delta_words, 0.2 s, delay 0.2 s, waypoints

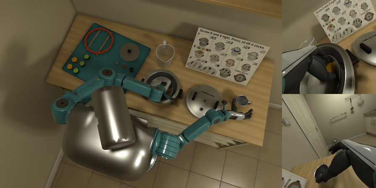R 529 1239 312, 55 45 71, 79 0 -61, 92, tips 15 -7 124, 21 101 125, 4 100 125. L 110 1288 433, 20 98 -6, -28 0 -96, 27, tips 15 -18 125, 15 -75 126, 6 -44 74. Base. Camera 1395, -5 95 30, 100 5 0

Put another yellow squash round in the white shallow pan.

R right 0 tipnear 1 open 1t500499500i500500500m500500500 L left 2 up 44 ccw 1 open 1t499499500i499500500m500500500 B500500500
